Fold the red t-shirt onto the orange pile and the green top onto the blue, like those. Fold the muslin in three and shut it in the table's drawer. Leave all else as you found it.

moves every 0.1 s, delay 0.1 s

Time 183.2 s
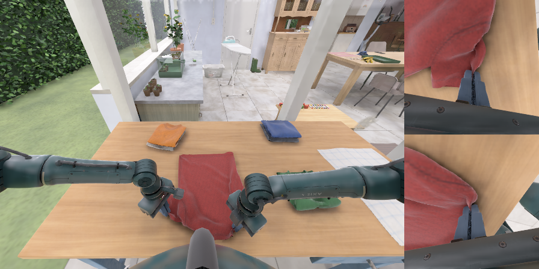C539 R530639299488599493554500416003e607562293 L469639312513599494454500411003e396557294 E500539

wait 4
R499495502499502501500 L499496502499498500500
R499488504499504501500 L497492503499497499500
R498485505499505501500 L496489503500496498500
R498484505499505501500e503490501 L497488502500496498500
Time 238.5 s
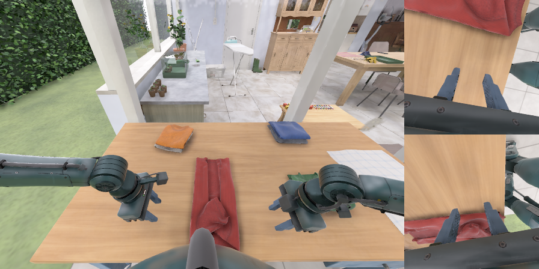C539 R557619298474596507496506400044e633548256 L464619302526596504496505400045e381543281 E500539

hold
hold
R500500500
hold
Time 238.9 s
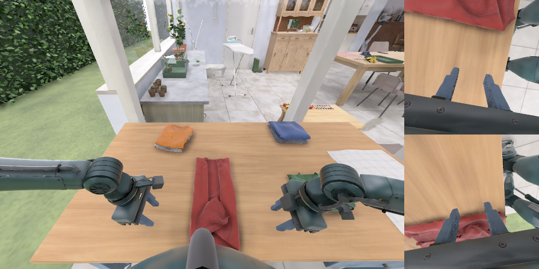C539 R557619298474596506495505400044e633548256 L464619302526596504495505400045e381543281 E500539

hold
R488504493 L512504493
R476509487 L525509485
R472511485e491511523 L531511482e524510528
R473510484e488512524 L530510483
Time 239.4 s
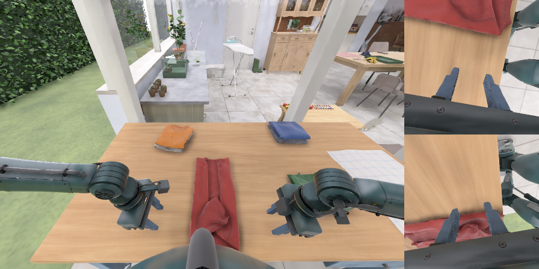C539 R551621295474596506495505400044e631551263 L471621298526596504495505400045e387546288 E500539

R472510484e487515524 L530510483
R472510484e483518525 L530510483
R472510484 L530510483
R473510485 L528510484
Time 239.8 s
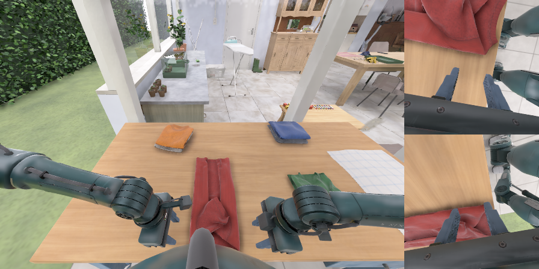C539 R539626288474596506495505400044e624558273 L484626290526597504495505400045e400552299 E500539

R478512490 L522512488
R484514495 L515514494
R487514497 L511514497
R488514498 L510514497
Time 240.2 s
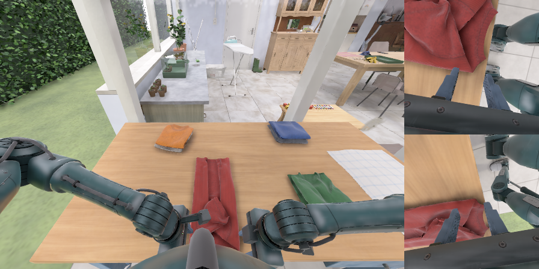C539 R530631284474596506495505400044e617566280 L493631286526597504495506400045e409559302 E500539

R492514499 L506514498
R497513500 L501513499
R500510500 L500510500
R500507500 L500507500
